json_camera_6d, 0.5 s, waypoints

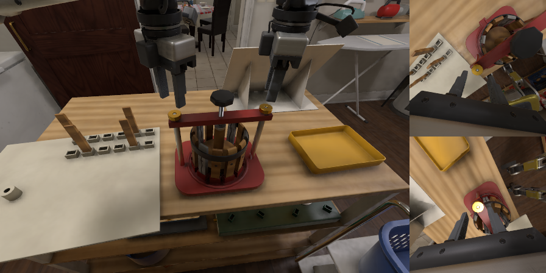R 151 -106 392, 0 72 70, -21 68 -70, 44. L -71 -86 371, 0 72 70, 73 48 -49, 46. Base. Head 5 44. Camera 462, 0 -72 -70
{"right": {"position": [0.151, -0.106, 0.392], "rotation": [0.977, 0.149, -0.153, -0.213, 0.681, -0.701], "gripper": 0.044}, "left": {"position": [-0.071, -0.086, 0.371], "rotation": [0.688, -0.504, 0.522, 0.726, 0.480, -0.493], "gripper": 0.046}, "base": [0.000, 0.000, 0.000], "head": [0.096, 0.771]}

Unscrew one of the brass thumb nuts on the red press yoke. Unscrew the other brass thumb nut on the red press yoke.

{"right": {"position": [0.151, -0.073, 0.423], "rotation": [0.977, 0.148, -0.151, -0.212, 0.681, -0.701], "gripper": 0.044}, "left": {"position": [-0.072, -0.055, 0.404], "rotation": [0.688, -0.504, 0.523, 0.726, 0.481, -0.491], "gripper": 0.046}, "base": [0.000, 0.000, 0.000], "head": [0.098, 0.770]}
